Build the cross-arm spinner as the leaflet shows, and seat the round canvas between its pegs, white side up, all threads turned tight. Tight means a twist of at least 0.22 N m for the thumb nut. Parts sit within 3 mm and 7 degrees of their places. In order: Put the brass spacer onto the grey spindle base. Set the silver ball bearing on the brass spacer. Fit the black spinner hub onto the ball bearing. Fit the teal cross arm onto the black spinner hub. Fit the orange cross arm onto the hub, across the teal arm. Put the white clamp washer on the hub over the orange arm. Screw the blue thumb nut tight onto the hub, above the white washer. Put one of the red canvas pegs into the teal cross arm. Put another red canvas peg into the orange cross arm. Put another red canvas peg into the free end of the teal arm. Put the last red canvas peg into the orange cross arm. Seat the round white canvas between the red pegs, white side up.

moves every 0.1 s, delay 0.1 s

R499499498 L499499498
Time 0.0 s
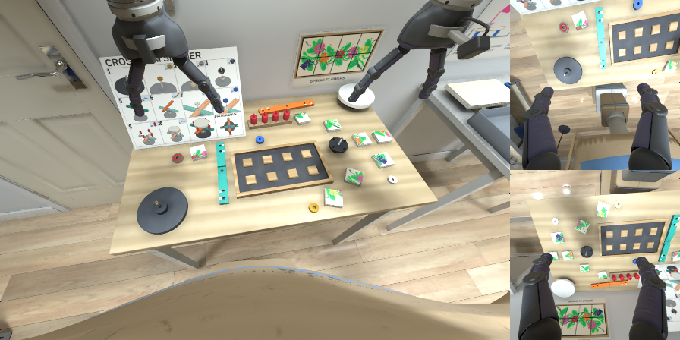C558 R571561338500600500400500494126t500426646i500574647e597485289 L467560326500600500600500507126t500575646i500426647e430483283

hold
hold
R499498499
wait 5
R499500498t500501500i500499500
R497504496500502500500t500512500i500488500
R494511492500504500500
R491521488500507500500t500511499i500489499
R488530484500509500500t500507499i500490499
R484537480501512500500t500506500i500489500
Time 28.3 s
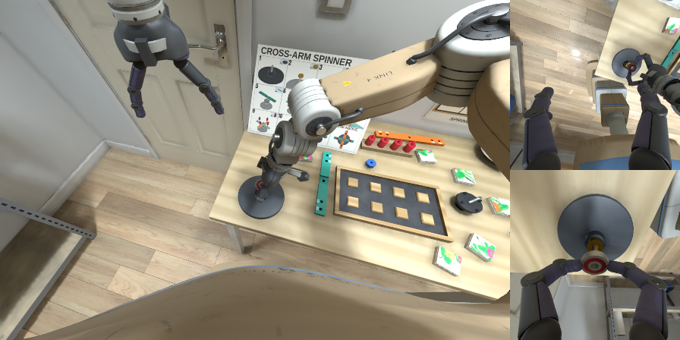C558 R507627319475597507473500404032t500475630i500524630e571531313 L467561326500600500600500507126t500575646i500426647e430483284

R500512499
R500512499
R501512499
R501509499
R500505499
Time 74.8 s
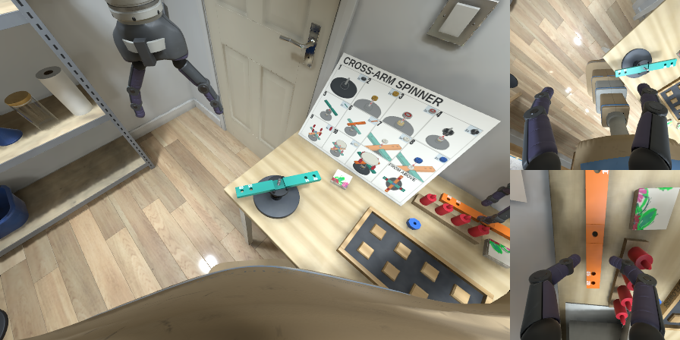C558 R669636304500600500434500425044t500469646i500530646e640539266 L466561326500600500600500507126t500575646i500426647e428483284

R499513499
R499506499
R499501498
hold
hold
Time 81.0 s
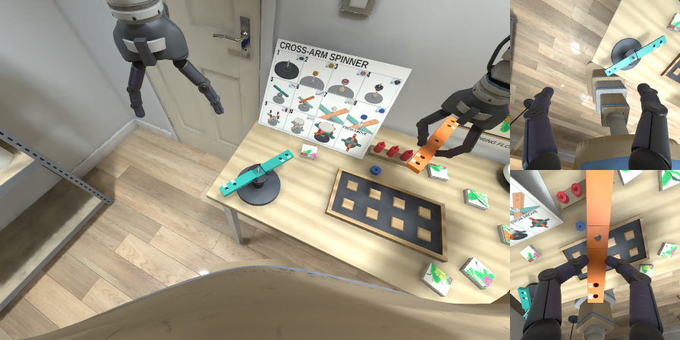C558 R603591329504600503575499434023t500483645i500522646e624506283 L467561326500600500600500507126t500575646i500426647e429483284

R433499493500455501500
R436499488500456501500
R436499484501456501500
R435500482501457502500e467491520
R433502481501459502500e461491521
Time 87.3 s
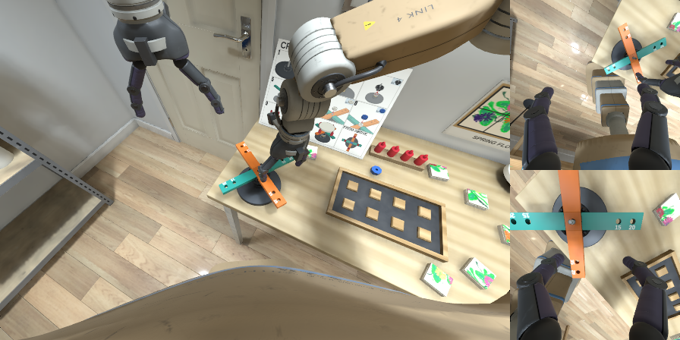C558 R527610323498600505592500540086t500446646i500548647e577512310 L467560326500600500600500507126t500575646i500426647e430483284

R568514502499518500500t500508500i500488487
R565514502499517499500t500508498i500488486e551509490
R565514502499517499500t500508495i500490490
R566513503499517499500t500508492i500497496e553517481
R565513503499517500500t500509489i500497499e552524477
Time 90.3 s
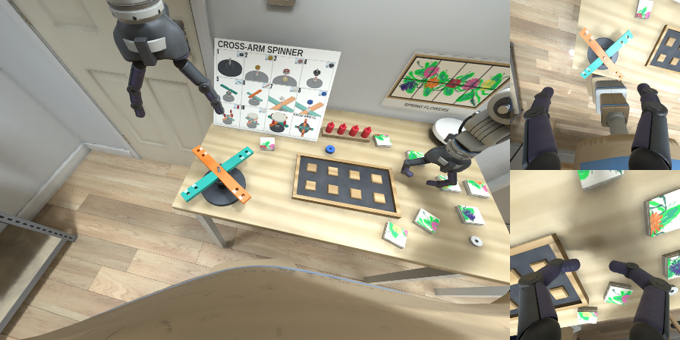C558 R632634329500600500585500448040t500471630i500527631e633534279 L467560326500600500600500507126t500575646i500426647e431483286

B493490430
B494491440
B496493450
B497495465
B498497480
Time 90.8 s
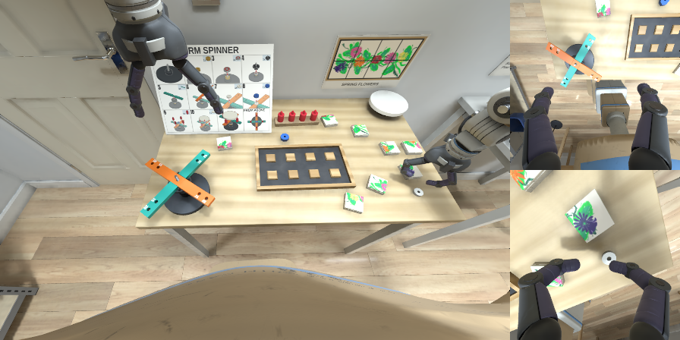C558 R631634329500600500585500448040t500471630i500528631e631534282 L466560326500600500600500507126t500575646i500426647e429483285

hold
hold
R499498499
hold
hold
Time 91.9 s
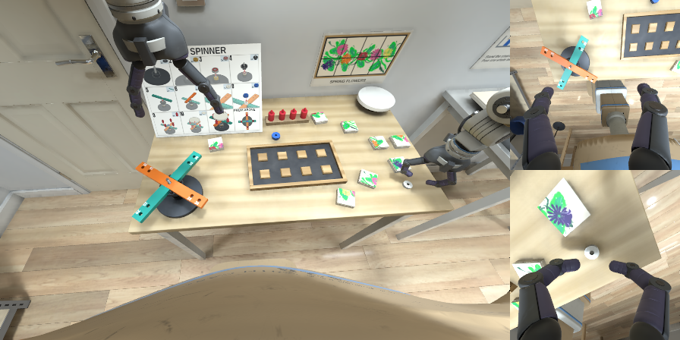C558 R631636330500600500585500448040t500471630i500528631e630535284 L467560326500600500600500507126t500575646i500426647e429483284

R496519500501499500500
R497518500
R498513499
R499506499
hold
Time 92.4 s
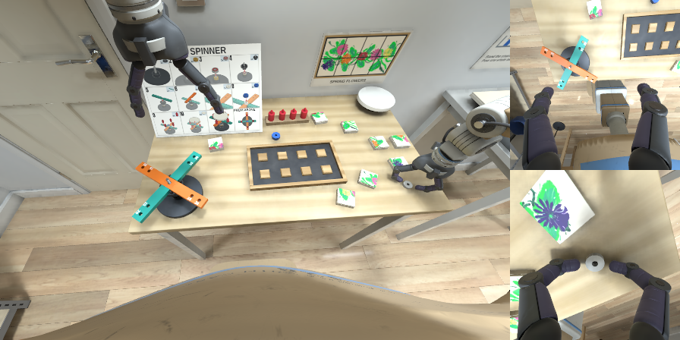C558 R630645330500600500586500448040t500471630i500528631e628540286 L467560326500600500600500507126t500575646i500426647e429483284

Rt500501500
hold
hold
hold
hold
R498498499
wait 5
R499499498
R499500498
R499498499
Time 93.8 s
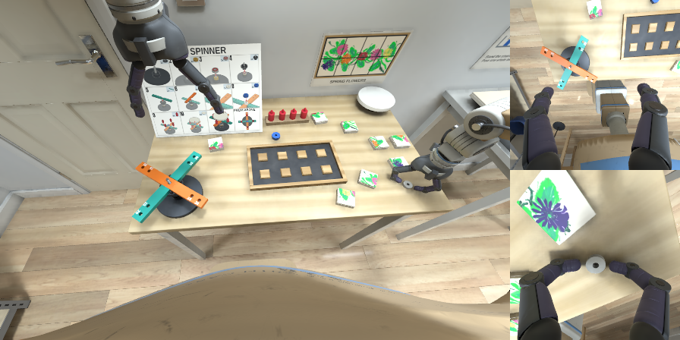C558 R630645330500600500586500448039t500472630i500527630e628540286 L467560326500600500600500507126t500575646i500426647e429483284

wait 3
R499498498
hold
Rt500501499i500499500
Rt500505500i500495500
hold
Ri500495500
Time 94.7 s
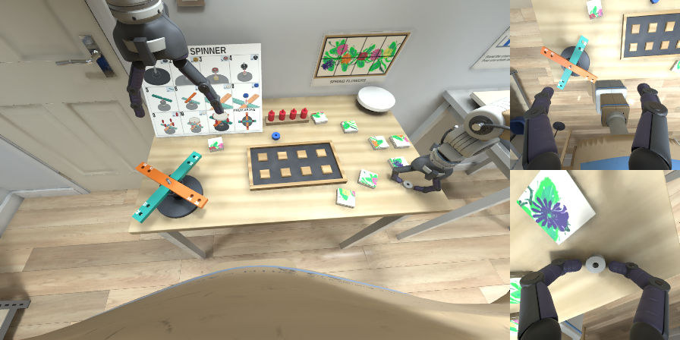C558 R630645330500600500586500448031t500476630i500524630e628540286 L467560326500600500600500507126t500575646i500426647e429483284

Rt500502500i500495500
Rt500502500i500495500
Rt500502500i500495500
Rt500503500i500495500
Rt500499500i500499500
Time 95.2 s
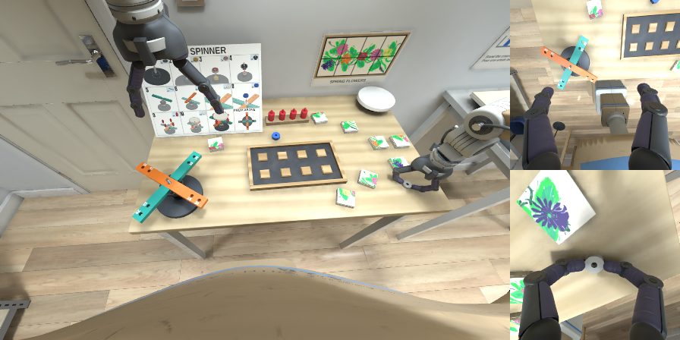C558 R630645330500600500586500448024t500478630i500518631e628540286 L467560326500600500600500507126t500575646i500426647e429483284

Rt500501499i500497499
Rt500503498i500494497
Rt500505497i500492496
hold
R499492499t500506498i500492497
R499483499
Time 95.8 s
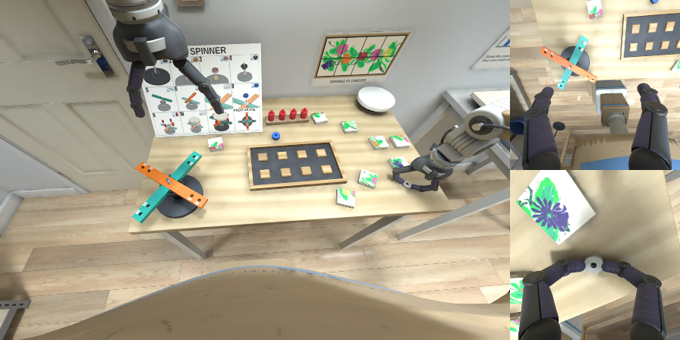C558 R630645330500600500586500448021t500479629i500517630e628540286 L467560326500600500600500507126t500575646i500426647e429483284

R492475498t500506498
R480470498500498500500
R463470497500496500500
R447476496499494500500
R439483495499493500500
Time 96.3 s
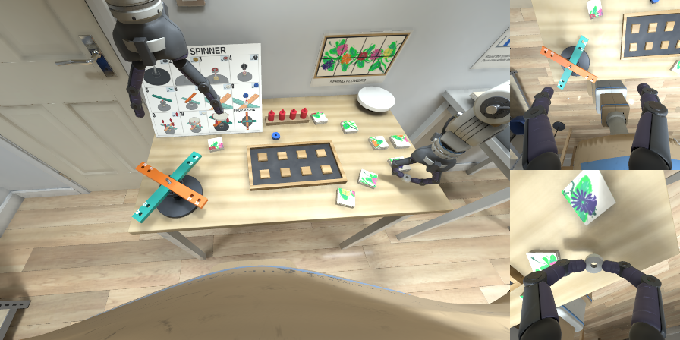C558 R617632329500600501588500453021t500479630i500517630e630533285 L467560326500600500600500507126t500575646i500426647e429483284

R434484496499493500500
R434484496500493500500
R433484495500493501500e473491526
R433484495499493501500
R435484495499493500500
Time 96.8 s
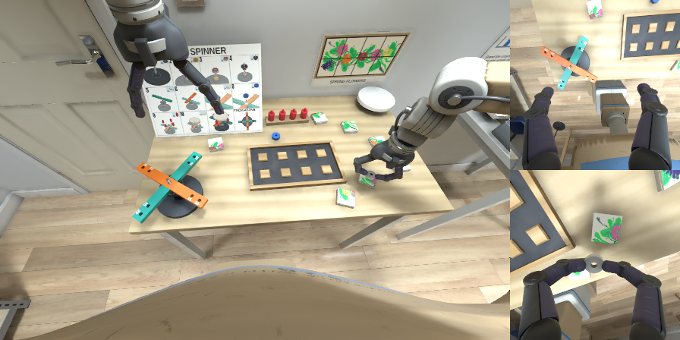C558 R584625328500600501593500464021t500479630i500517630e619530296 L467561326500600500600500507126t500575646i500426647e429483284

R433484495500493500500
R434483495500493501500
R433483495500493501500e450488523
R434484496500493501500e442483520
R434484495499493500500e441484516
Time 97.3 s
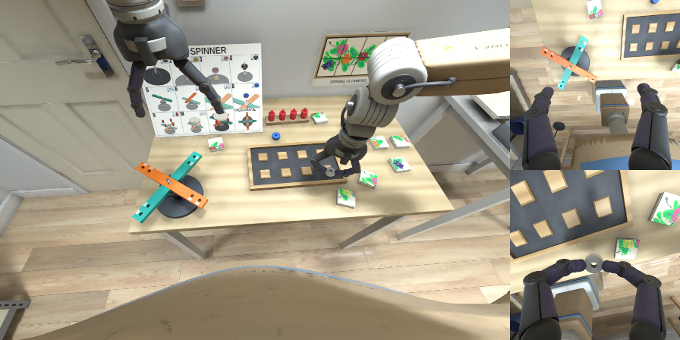C558 R550617325500600501597500476021t500479630i500517630e595523309 L467560326500600500600500507126t500575646i500426647e430483284

R435483496500493501500
R443487495500493500500
R451487496500494500500
R463490497500496501500e464489498
R475493498500497501500e475489497
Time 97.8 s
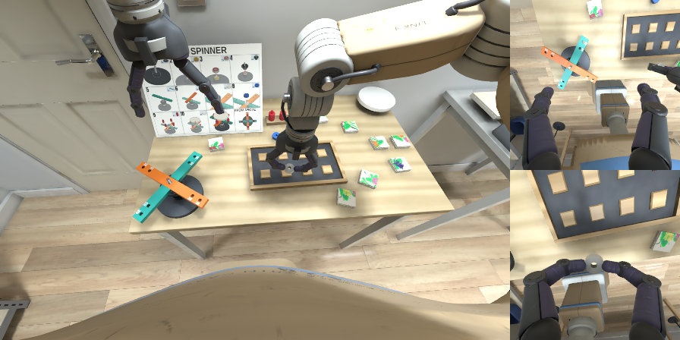C558 R523611324500600500599500487021t500479630i500517630e570519312 L467560326500600500600500507126t500575646i500426647e430483284

R486496499e485495498
Re493498499
R500499499
hold
hold
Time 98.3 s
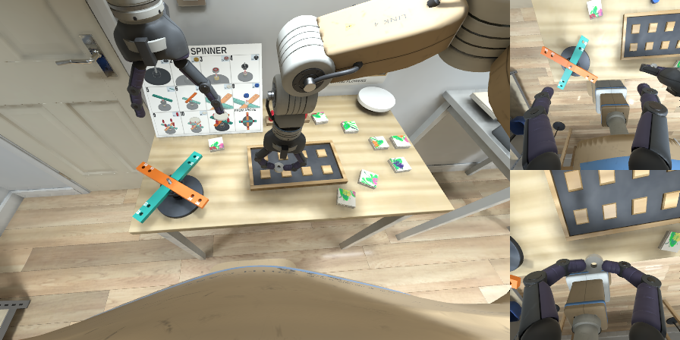C558 R519610324500600500599500488021t500479630i500517630e566516311 L467561326500600500600500507126t500575646i500426647e430483284

hold
hold
R501499499
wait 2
Rt500505498i500491496
B500500503
B501501512
B503502524
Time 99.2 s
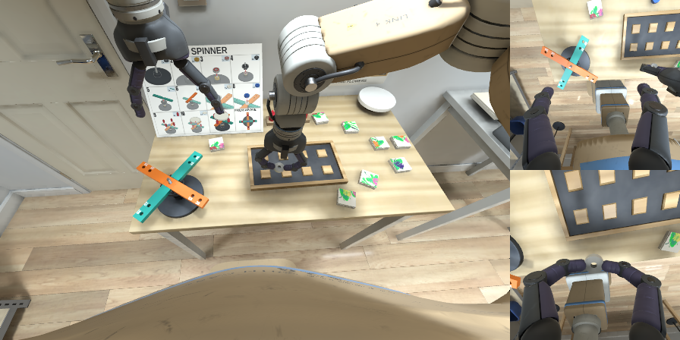C558 R519610324500600500599500488021t500479630i500517630e566517311 L467560326500600500600500507126t500575646i500426647e429483284

B505503537
B506504549
B507505559
B508506566
B509507574
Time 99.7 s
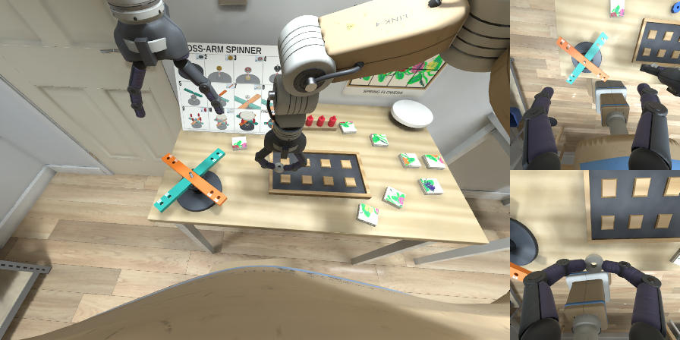C558 R519610324500600500599500488021t500479630i500517630e566517311 L467561326500600500600500507126t500575646i500426647e429483284

B509507579
B509507583
B509507583
B509507580
B509507579
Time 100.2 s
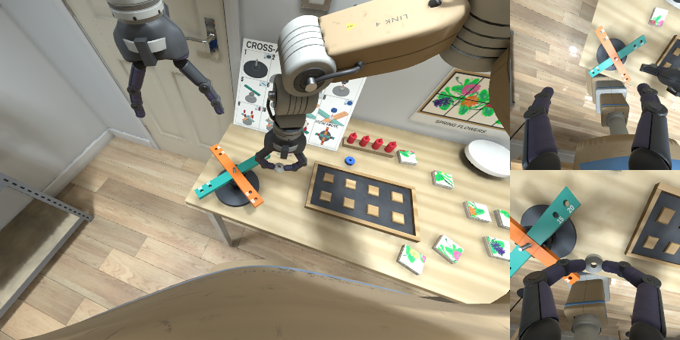C558 R519610324500600500599500488021t500479630i500517630e566516311 L467560326500600500600500507126t500575646i500426647e429483284

B508507571
B508506565
B507505554
B505504545
B504503533
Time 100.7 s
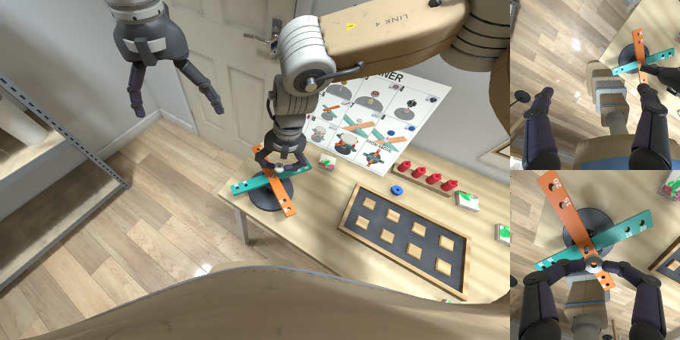C558 R520610324500600500599500488021t500479630i500517630e568516310 L467561326500600500600500507126t500575646i500426647e431483284

R501499498 B502501521
hold
hold
hold
hold
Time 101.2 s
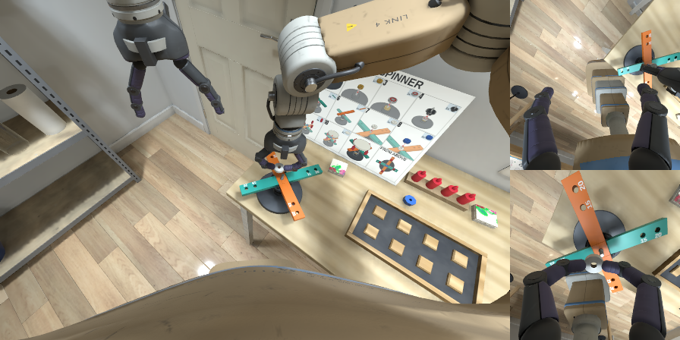C558 R519610324500600500599500488021t500479630i500517630e566517311 L467560326500600500600500507126t500575646i500426647e429483284

hold
hold
hold
R505500497501505500500
R510502497501509500500
R510506497501508500500
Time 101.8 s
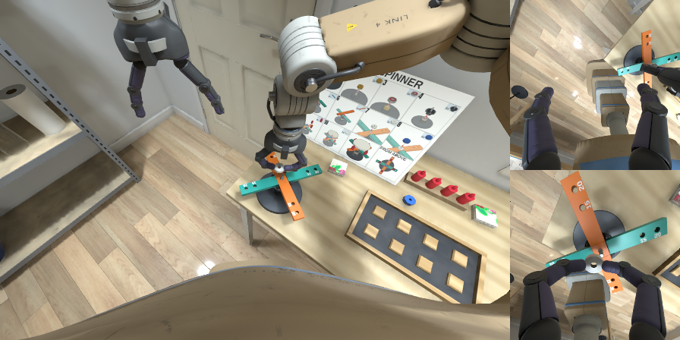C558 R521611324500600501599500484021t500479630i500517630e568517311 L467561326500600500600500507126t500575646i500426647e430483284

R506510498501505500500
R502508498
hold
hold
hold
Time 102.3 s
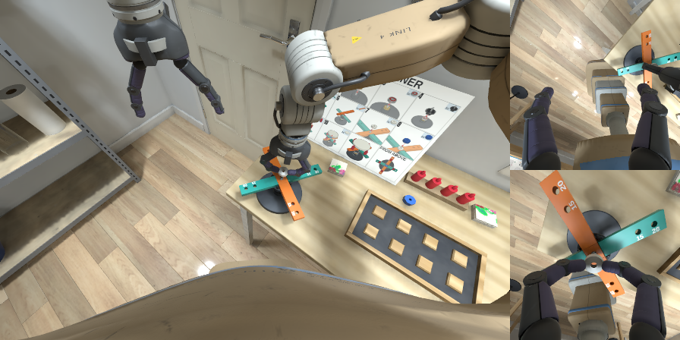C558 R523614323500600501597500478021t500479630i500517630e569519312 L467561326500600500600500507126t500575646i500426647e430483284

R500500499
R500502499
R500506499
R500509498
R500513498
R500515499
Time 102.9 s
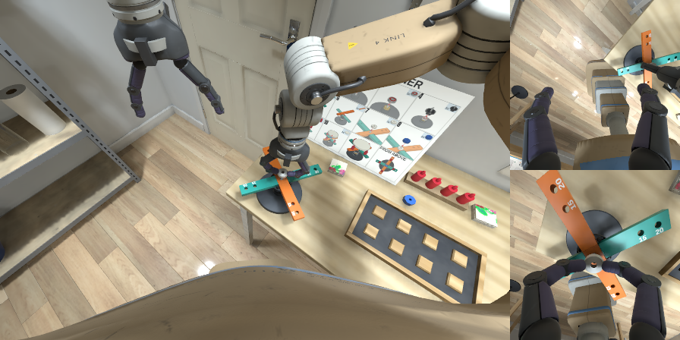C558 R522618323500600501597500478021t500479630i500517630e568522312 L467561326500600500600500507126t500575646i500426647e430483284

R500512499
R500506499
R500502499
hold
hold
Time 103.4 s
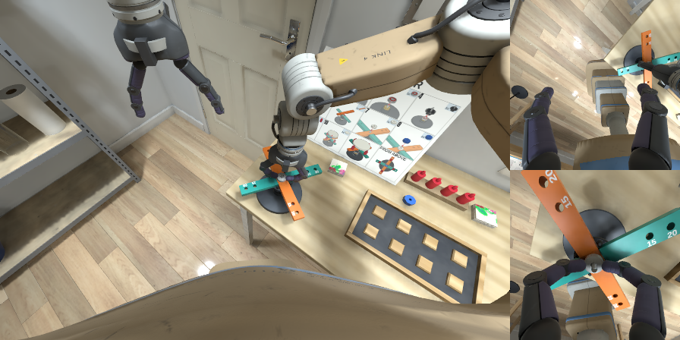C558 R522622323500600501597500478021t500479630i500517630e568525312 L467561326500600500600500507126t500575646i500426647e430483284

hold
Rt500503499i500495498
Rt500499500i500499500
R500498499500500499500t500498500i500502500
Rt500496500i500504500
Rt500492500i500510500
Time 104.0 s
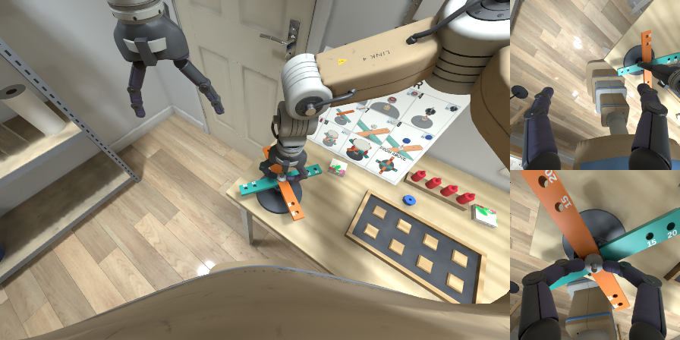C558 R522622323501600501597500478025t500477630i500519631e567525312 L467561326500600500600500507126t500575646i500426647e430483284

Rt500494500i500510500
R501499499i500507500
hold
hold
Rt500501500
R500495498
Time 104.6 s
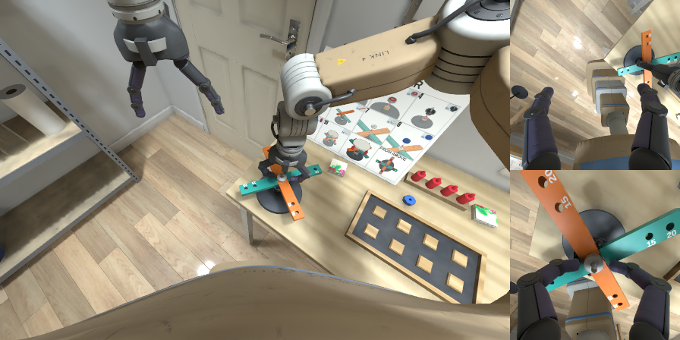C558 R523622323501600501597500478040t500471630i500528631e567525312 L467561326500600500600500507126t500575646i500426647e430483284

R500488498
R500483499
R500482499
R500486499
R500492499
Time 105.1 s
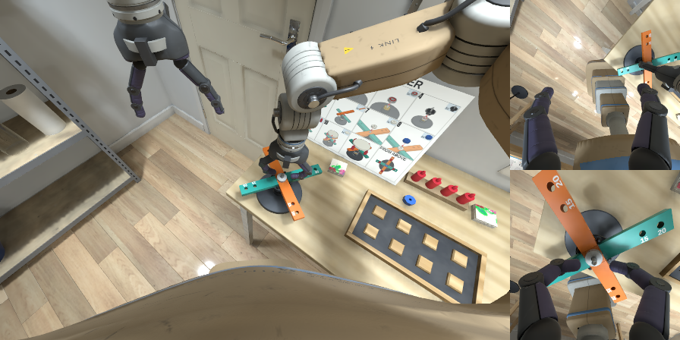C558 R522616323501600502597500478040t500472630i500528631e568521312 L467561326500600500600500507126t500575646i500426647e430483284

hold
hold
hold
Rt500495506i500505506
Rt500483513i500519514
Rt500467516i500535516
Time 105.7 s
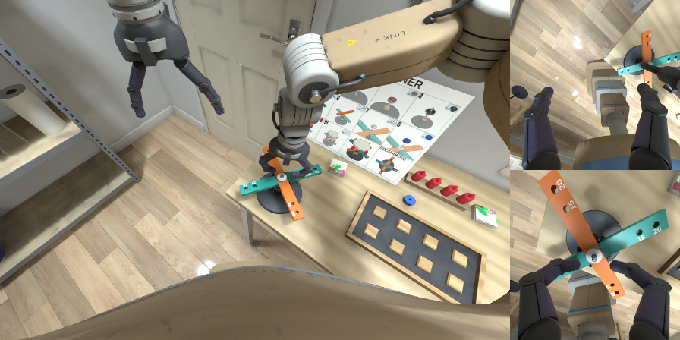C558 R523615323501600501597500478061t500462639i500539640e568520312 L467561326500600500600500507126t500575646i500426647e430483284

Rt500461510i500539510
Rt500471504
Rt500484499i500514499
hold
hold
R508495501t500505500i500494500
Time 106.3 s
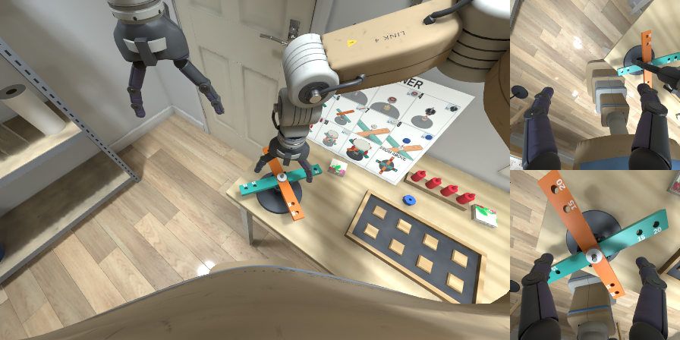C558 R522615323501600501597500478126t500426646i500574647e568520312 L467561326500600500600500507126t500575646i500426647e430483284

R517490505500501500500t500513500i500488500
R531484510500503500500i500488500
R541480514500504500500t500510500i500489500
R551477516499505500500t500507500i500489500
R558477516499505500500t500505500i500489500
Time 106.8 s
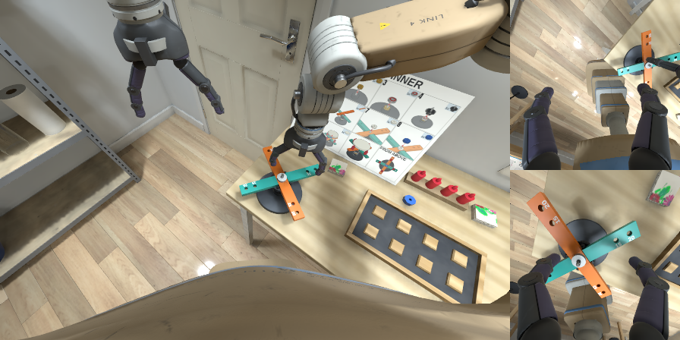C558 R539607329501600501596500473100t500441646i500558647e584515310 L467561326500600500600500507126t500575646i500426647e430483284

R562483512500505500500t500505500i500489500
R563489508500506500500t500506500i500489500e547493482
R565494504500506500500t500507500i500488500e546496479
R565497500500506500500t500508500i500488500
R565498495500506499500t500508500i500488500
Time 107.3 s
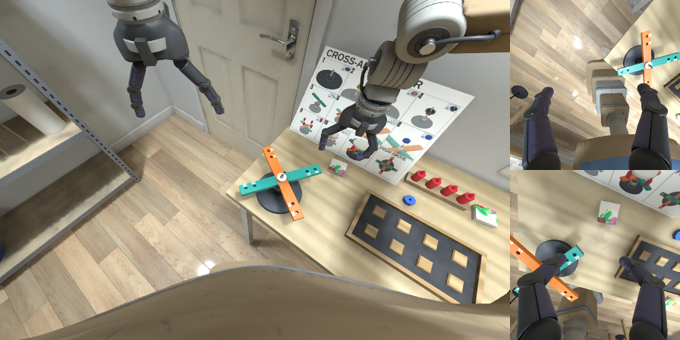C558 R568603334499600501593501464077t500449646i500543647e609512300 L467560326500600500600500507126t500575646i500426647e429483284

R565499490500506499500t500508500i500489500
R564503485499506499500t500508500i500495500
R562509481499506499500t500508500i500496500
R557518478500506499500t500511500
R552527476500505499500t500502499i500494499
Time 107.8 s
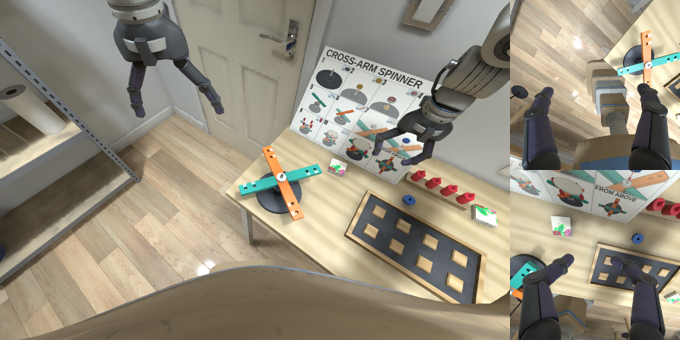C558 R604607327499600500589500454052t500463646i500531647e629518283 L467560326500600500600500507126t500575646i500426647e429483284

R546534475500505499500t500504499i500489498
R540535476500504499500t500502500i500498500
R532533479500503499500t500507499i500495499e515525480
R524528484500503499500t500501500i500504500
R514522490t500501500i500505500
